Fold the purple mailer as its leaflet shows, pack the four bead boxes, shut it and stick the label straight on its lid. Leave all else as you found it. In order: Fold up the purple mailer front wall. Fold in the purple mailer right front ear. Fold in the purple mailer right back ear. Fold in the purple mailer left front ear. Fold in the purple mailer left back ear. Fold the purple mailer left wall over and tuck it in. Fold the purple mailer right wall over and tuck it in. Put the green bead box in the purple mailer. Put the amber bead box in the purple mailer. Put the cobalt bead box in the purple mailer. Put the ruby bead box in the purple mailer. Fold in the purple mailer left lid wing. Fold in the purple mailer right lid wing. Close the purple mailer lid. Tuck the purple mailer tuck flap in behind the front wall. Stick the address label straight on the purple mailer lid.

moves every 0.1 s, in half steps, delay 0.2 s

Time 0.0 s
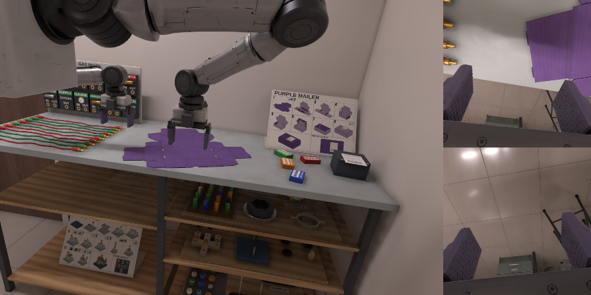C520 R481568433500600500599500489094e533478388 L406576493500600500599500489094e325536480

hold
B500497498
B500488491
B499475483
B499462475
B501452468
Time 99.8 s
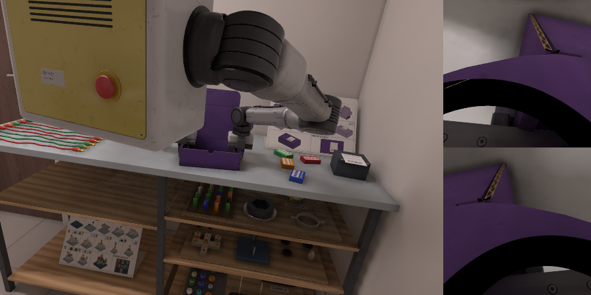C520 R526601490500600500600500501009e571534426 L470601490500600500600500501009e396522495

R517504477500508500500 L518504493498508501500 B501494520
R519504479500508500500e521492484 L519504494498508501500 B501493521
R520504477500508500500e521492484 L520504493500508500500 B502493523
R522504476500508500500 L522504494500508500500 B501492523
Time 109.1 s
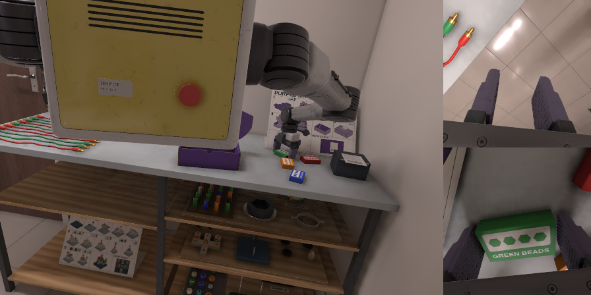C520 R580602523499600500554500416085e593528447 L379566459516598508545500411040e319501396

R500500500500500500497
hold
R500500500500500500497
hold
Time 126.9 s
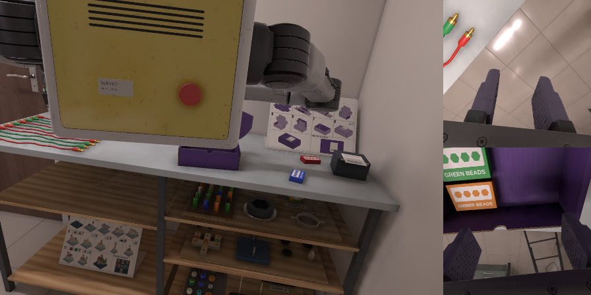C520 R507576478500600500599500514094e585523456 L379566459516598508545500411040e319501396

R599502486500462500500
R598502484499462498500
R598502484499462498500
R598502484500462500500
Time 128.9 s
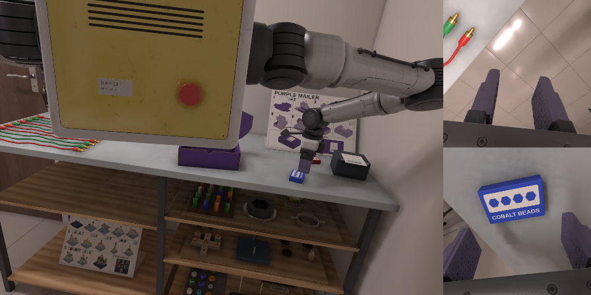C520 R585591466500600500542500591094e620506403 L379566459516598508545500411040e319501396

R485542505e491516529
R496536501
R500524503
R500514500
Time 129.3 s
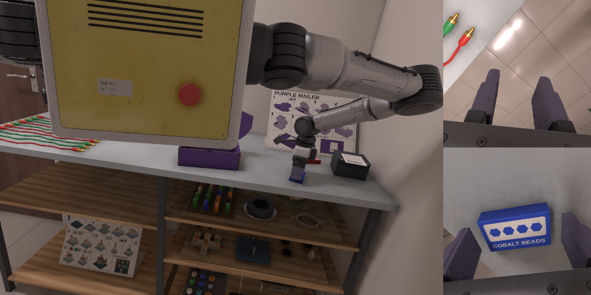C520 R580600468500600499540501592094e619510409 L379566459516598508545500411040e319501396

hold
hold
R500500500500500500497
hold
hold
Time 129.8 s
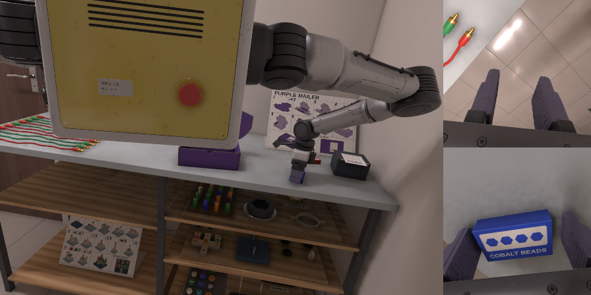C520 R580602468500600500540500592094e618511411 L379566459516598508545500411040e319501396

hold
R500500500500500500497
R500500500500500500497
R500500500500500500497
R500500500500500500497
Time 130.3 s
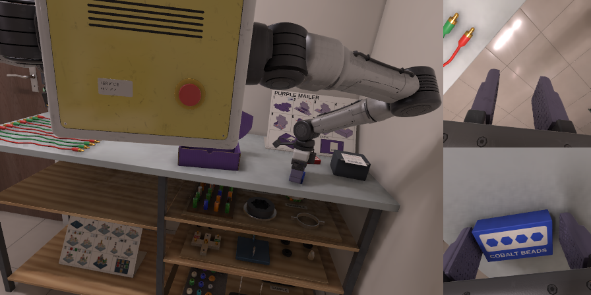C520 R580602468500600500540500592088e618511411 L379566459516598508545500411040e319501396

R500500500500500500497
R500500500500500500497
R500500500500500500497
R500500500500500500497
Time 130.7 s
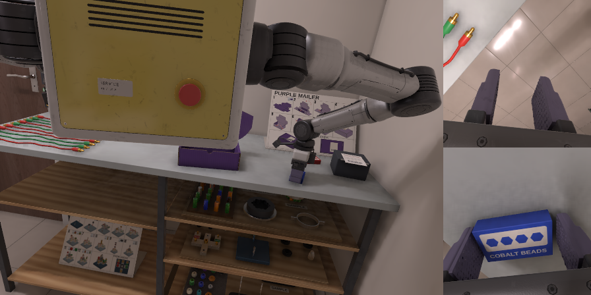C520 R580602468500600500540500592082e618511411 L379566459516598508545500411040e319501396

R500500500500500500497
R500500500500500500497
R500500500500500500497
R500500500500500500497
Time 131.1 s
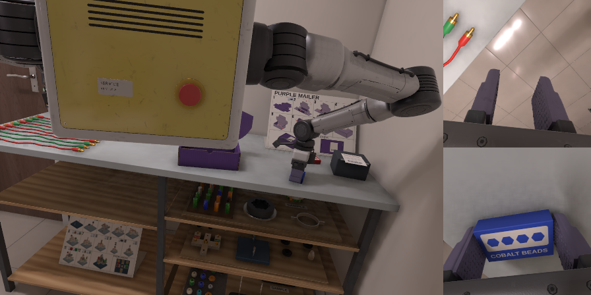C520 R580602468500600500540500592076e618511411 L379566459516598508545500411040e319501396

hold
R500500500500500500497
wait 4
R506466498
R512432495
R515416495500510500500
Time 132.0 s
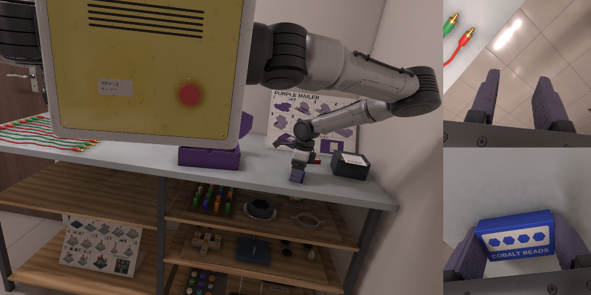C520 R580601468500600499540501592074e618511411 L379566459516598508545500411040e319501396

R509418498500522500500
R488426505500532500500
R466442513500536500500
R447464522500538500500
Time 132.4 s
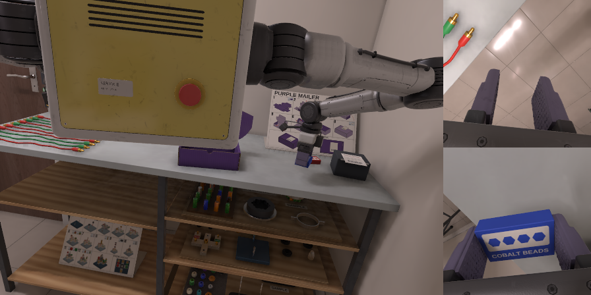C520 R582584467500600500550500586074e620505403 L379566459516598508545500411040e319501396

R434484525500538500500
R430494526500538500500
R429500525500538500500
R429500525500538500500e479514561
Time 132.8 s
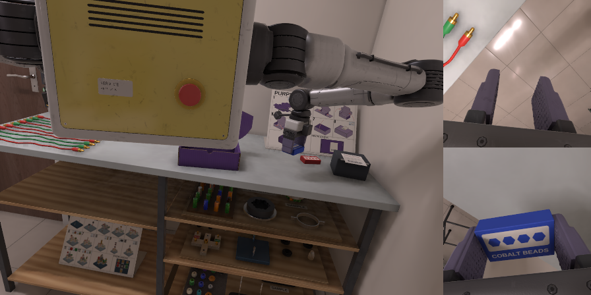C520 R570577472500600500573500568074e619506409 L379566459516598508545500411040e319501396

R430500526500538500500
R429500528500538500500
R429500525498538501500
R430500526500538503500
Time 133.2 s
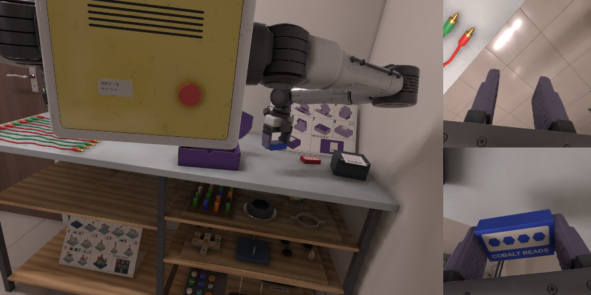C520 R555577477501600500590500545074e614510422 L379566459516598508545500411040e319501396

R430500526501538502500
R430500526500538500500
R427500526500536500500
R418500531500524500500e446512566
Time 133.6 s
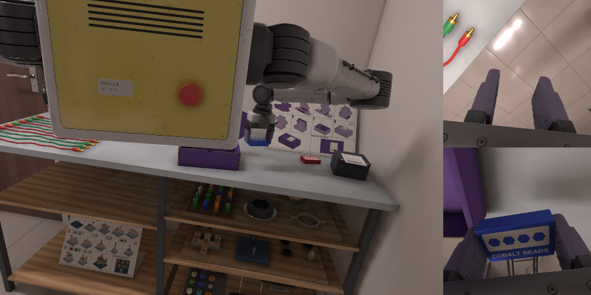C520 R539577483500600500599500517074e606515435 L379566459516598508545500411040e319501396

R410500533500512500500
R407500536500506500500
R413506531
R437520522
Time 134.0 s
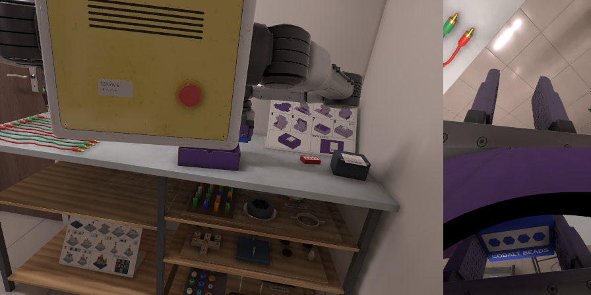C520 R521577490500600500600500501074e594519450 L379566459516598508545500411040e319501396

R465530512
R485522505
R496508501
hold
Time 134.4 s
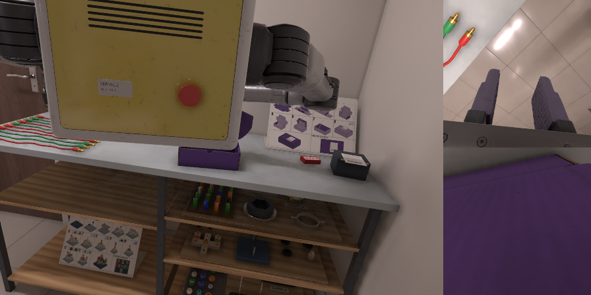C520 R508581494500600499600500501074e582523459 L379566459516598508545500411040e319501396

hold
hold
hold
R500530500
R500562500
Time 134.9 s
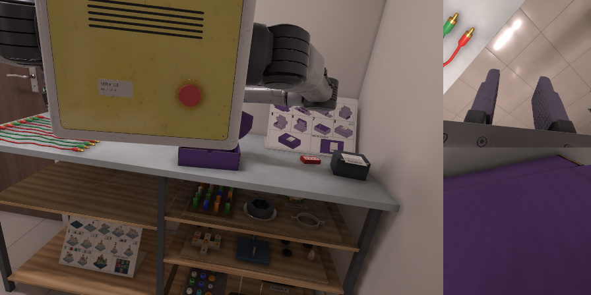C520 R508582494500600500600500501074e581524459 L379566459516598508545500411040e319501396

R499574498
R500568500e489526496
R501554502e490518498
R500538500502500499508
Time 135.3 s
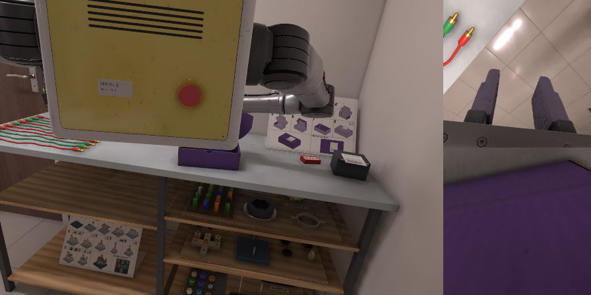C520 R508594494500600499600500501074e580529458 L379566459516598508545500411040e319501396

R500520500
hold
hold
hold
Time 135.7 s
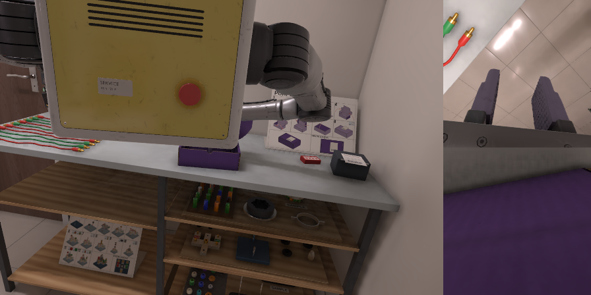C520 R508601494500600500600500501074e578532458 L379566459516598508545500411040e319500396

hold
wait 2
R497466500
R497432500
R500410500
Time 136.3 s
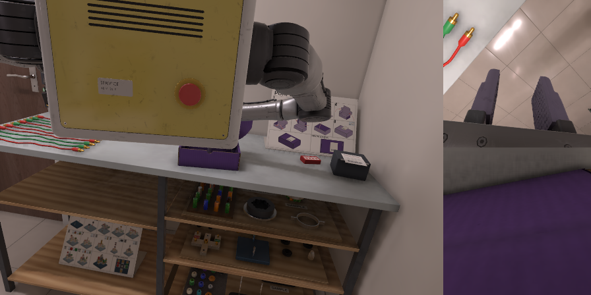C520 R508601494500600500600500501082e578532458 L379566459516598508545500411040e319500396

R510404496498502501512
R539420487e544454483
R572446480500500500500e565458462
R595474476500498500500e573470444
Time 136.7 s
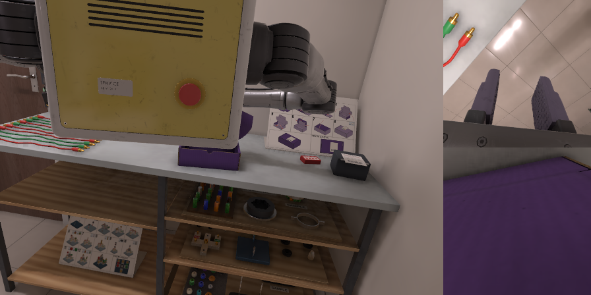C520 R509584494500600500600500500082e581525458 L379566459516598508545500411040e319500396

R604494476499496498500e573478434
R603504485499496498500
R604504495500496500500
R606502509500496500500
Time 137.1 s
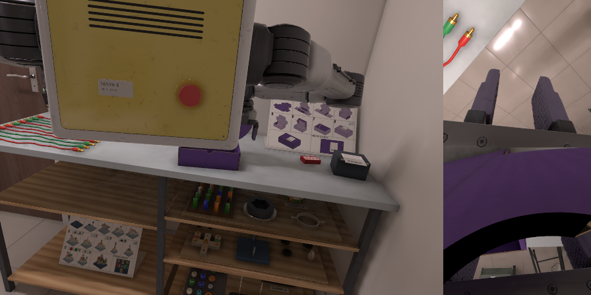C520 R528576489500600500600500501094e597518447 L379566459516598508545500411040e319501396

R605500520500496500500
R601500528
R601500531500496500500
R601500531
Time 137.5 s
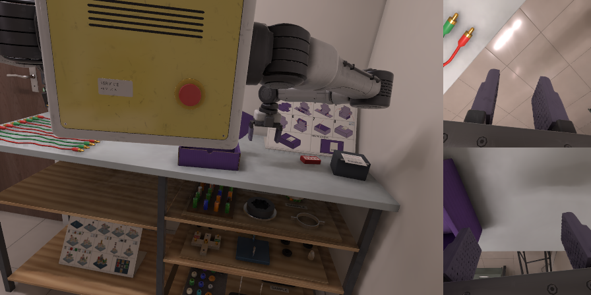C520 R551577490500600500600500505094e607514434 L379566459516598508545500411040e319501396

R601500531500496500500e513484481
R601500531
R601502531502496499500
R600512530
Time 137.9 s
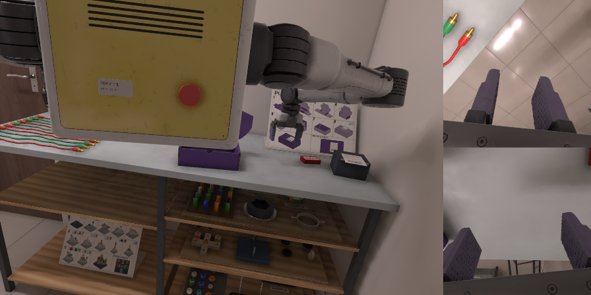C520 R573577497499600500600501507094e611511428 L379566459516598508545500411040e319501396

R596524528500496497500
R583540526
R569552522500498500500
R551552516
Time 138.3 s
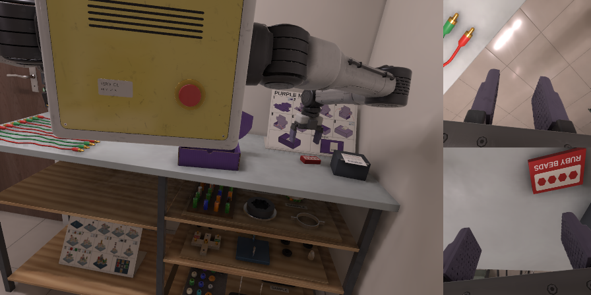C520 R595579504500600500599500510094e612512427 L379566459516598508545500411040e319501396

R535542512
R517524507
hold
hold
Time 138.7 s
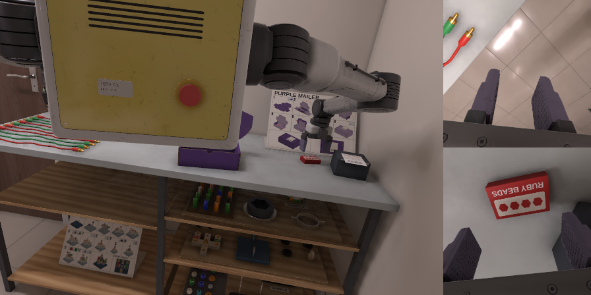C520 R607590508499600499599501511094e609516431 L379566459516598508545500411040e319501396

hold
R499516517500498500500
R499530530500496500500
R497540527
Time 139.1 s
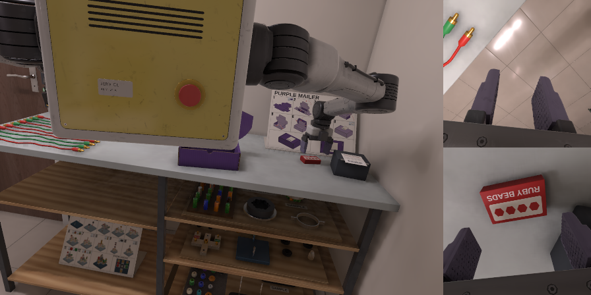C520 R608591508500600500599500511094e609517431 L379566459516598508545500411040e319501396

R497540515
R500536506
R501528502e491506511
hold
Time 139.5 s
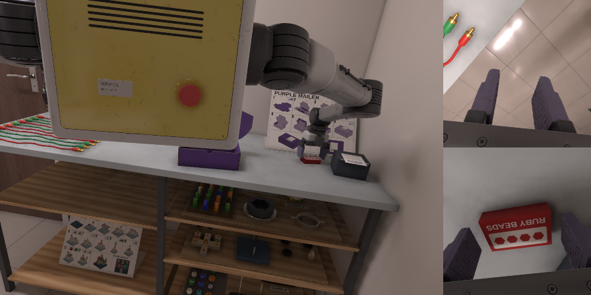C520 R608599513499600499599501513094e603522437 L379566459516598508545500411040e319501396

R501502502
hold
R500502500500498500497
hold
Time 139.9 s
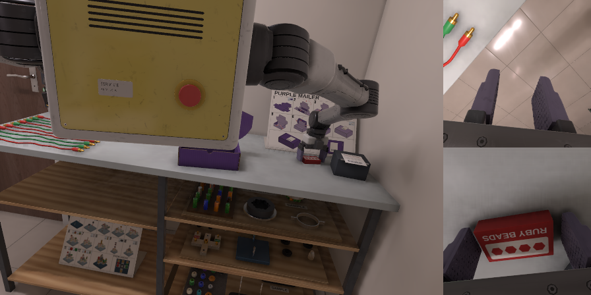C520 R608602513500600500599500513094e602523439 L379566459516598508545500411040e319501396

hold
hold
R499500498500500500497
hold
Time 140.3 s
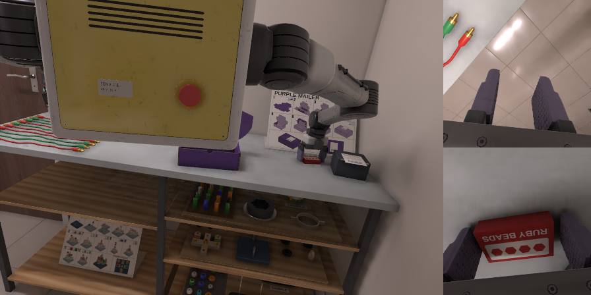C520 R608602513500600500599500514091e602523439 L379566459516598508545500411040e319501396

R500500500500500500497
hold
R500498500500500500497
hold
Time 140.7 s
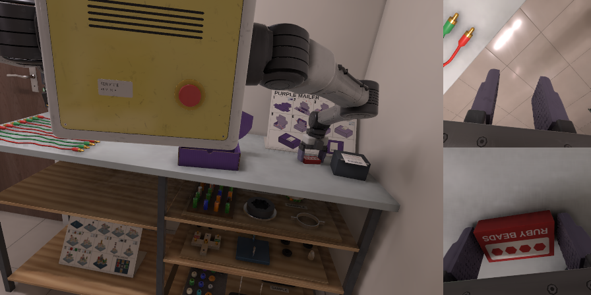C520 R608602513500600500599500514086e602523439 L379566459516598508545500411040e319501396

R500500500500500500497
hold
R500500500500500500497
hold
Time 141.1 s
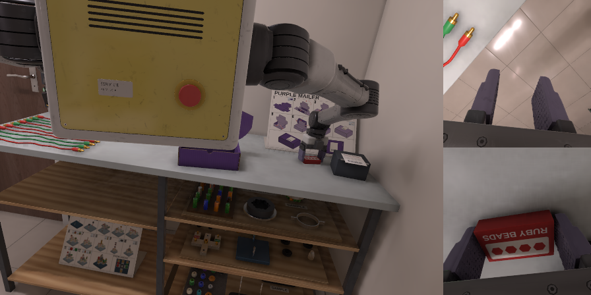C520 R608602513500600500599500514080e602523439 L379566459516598508545500411040e319501396

R500500500500500500497
hold
R500500500500500500497
hold
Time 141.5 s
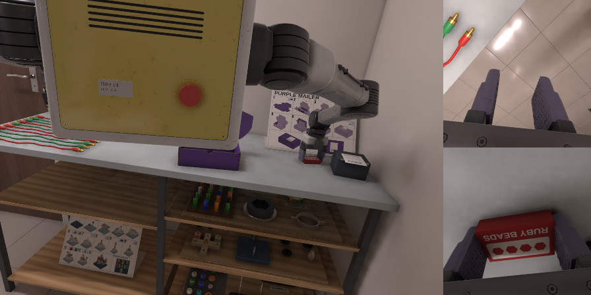C520 R608602513500600500599500514074e602523439 L379566459516598508545500411040e319501396

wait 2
R495468497
R488436495
R485412492500502500500
R474406488
R452420478500504500500
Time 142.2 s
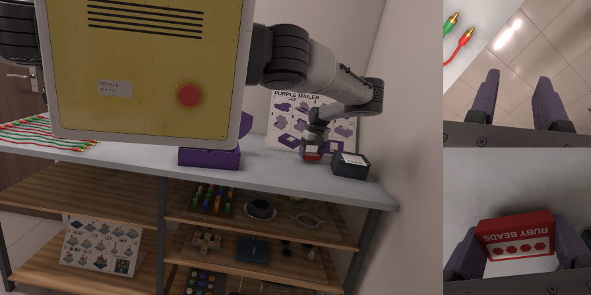C520 R606595512500600500599500514074e605519437 L379566459516598508545500411040e319501396

R430442465500504500500
R417468456500504500500
R410488454500506500500
R406498452498506501500e506490489
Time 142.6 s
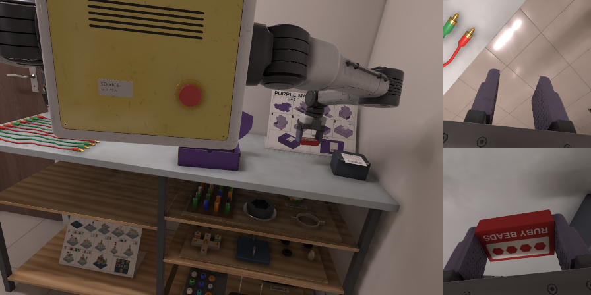C520 R596578508500600500599500511074e610512429 L379566459516598508545500411040e319501396

R404500453498504501500
R407502454498504501500
R406502452498506501500
R404500451498506501500
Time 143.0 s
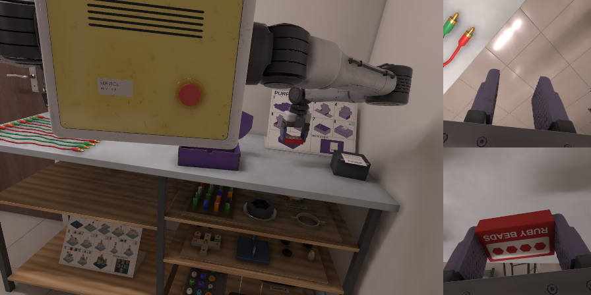C520 R576576497500600500600500507074e612510427 L379566459516598508545500411040e319501396

R406500452500504500500
R405500455500504500500
R405500458498504501500
R402500466500504503500e468514546
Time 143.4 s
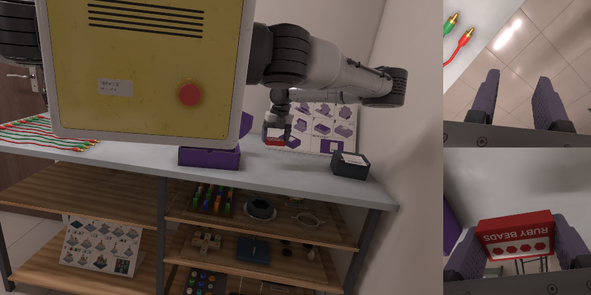C520 R556577487501600500600499504074e611512429 L379566459516598508545500411040e319501396

R398500477e458516558
R397500491500502500500e446522568
R396500503e437526571
R403502510e431524567
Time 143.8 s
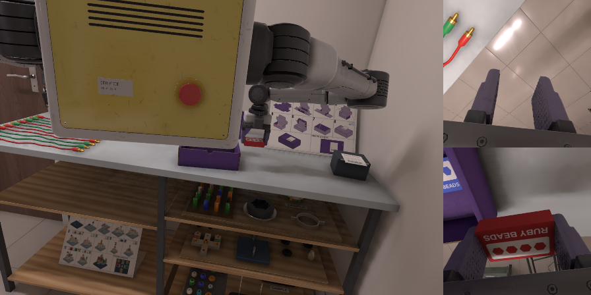C520 R534577479500600500600500501074e604516439 L379566459516598508545500411040e319500396

R414508511e436518558
R440520507
R467528505
R487522501
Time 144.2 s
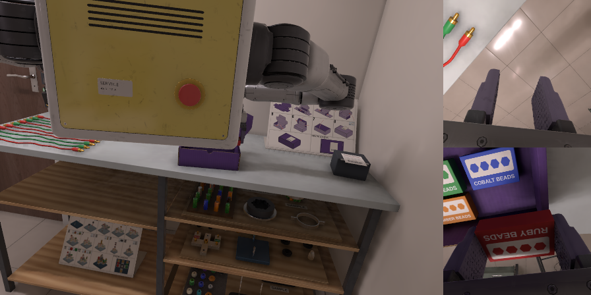C520 R513578480500600500600500500074e589521453 L379566459516598508545500411040e319501396

hold
hold
hold
hold
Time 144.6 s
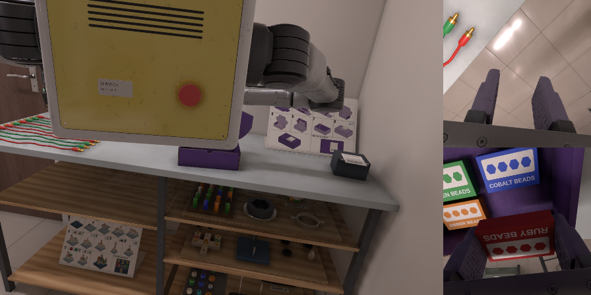C520 R508582481500600500600500500074e585524456 L379566459516598508545500411040e319501396

R500532500
R501562502
R499574498
R498568501
R500554500
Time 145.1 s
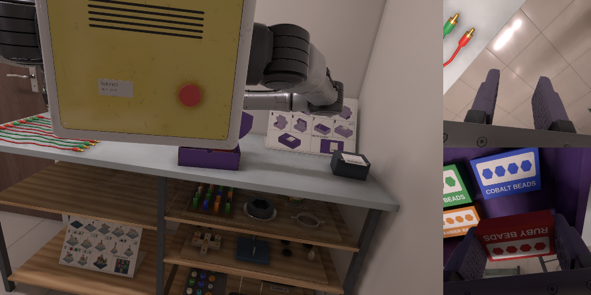C520 R509588481500600500600500500074e585527455 L379566459516598508545500411040e319501396

R500538500500498500508
R500518500
hold
R500500500
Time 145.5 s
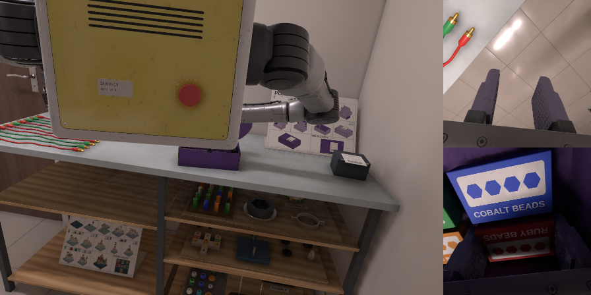C520 R508601481500600500600500501074e583533454 L379566459516598508545500411040e319501396

hold
hold
hold
hold
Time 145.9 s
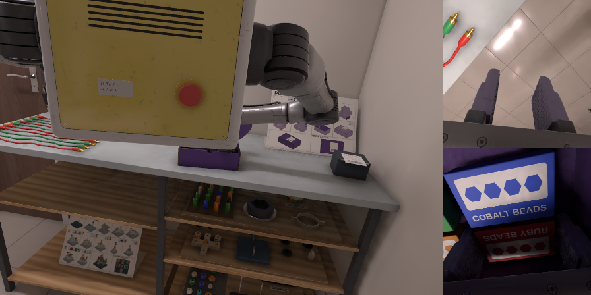C520 R508601481500600500600500501082e582534454 L379566459516598508545500411040e319501396

R500496500 L500496500e500492503
R500486500e500480503 L500486500e500480503
R500472500e500468503 L500472500e500468503
R501458502e503460500 L500458500e500464500
R501452502e503456500 L500450500e499460498
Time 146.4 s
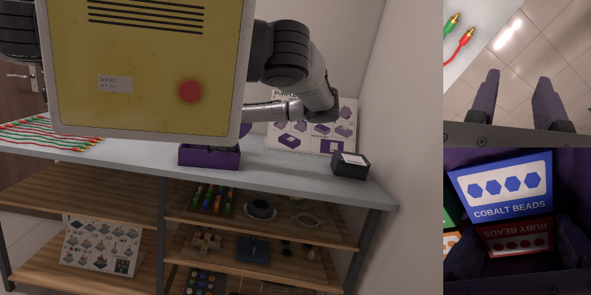C520 R508599481500600500600500501082e582532454 L379564459516598508545500411040e319499396

R500456500e500460500 L500456500e500460500
R500458500e500460500 L500458500e500460500
R500460500e500460500 L500460500e500462500
R500462500e500462500 L500462500e501462502
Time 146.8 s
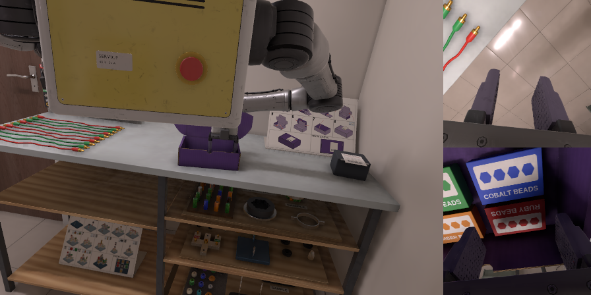C520 R509589481500600500600500501082e583523454 L379554459516598508545500411040e319490396

R500464500e500462500 L500464500e501462502
R500462500e500462500 L500462500e501462502
R500464500e500462500 L500464500e501462502
R500464500e500462500 L500464500e501462502
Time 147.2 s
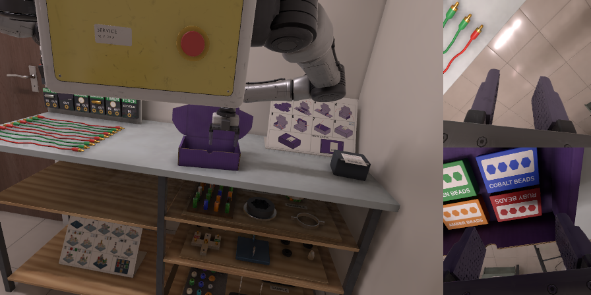C520 R509580481500600500600500501082e583514454 L379545459516598508545500411040e319482396

R500468500e499464498 L500468500e500464503
R500480500e499474498 L498480501e501470504
hold
hold
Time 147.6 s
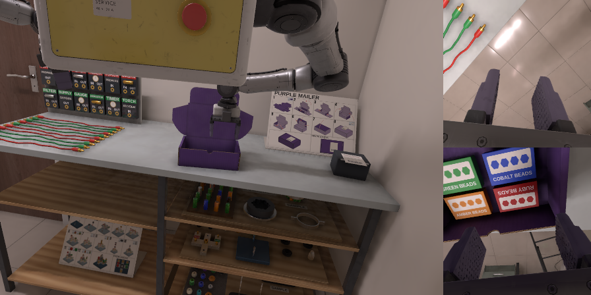C520 R509573481500600500600500501082e583506454 L379538459516598508545500411040e319473396

hold
hold
hold
B500500497
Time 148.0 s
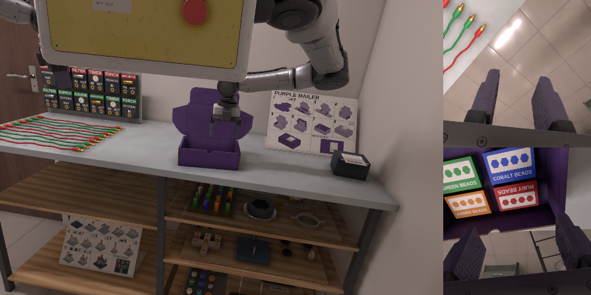C520 R509573481500600500600500501082e583504454 L379538459516598508545500411040e319471396

B500499488
B500498474
L503500500 B500498459
B499497447
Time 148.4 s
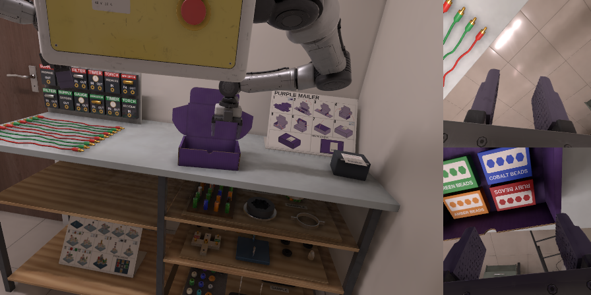C520 R511573480500600500600500499082e584504453 L381538461516598507543500410040e320471398

B499496438
B500496432
B500496429
B500496429
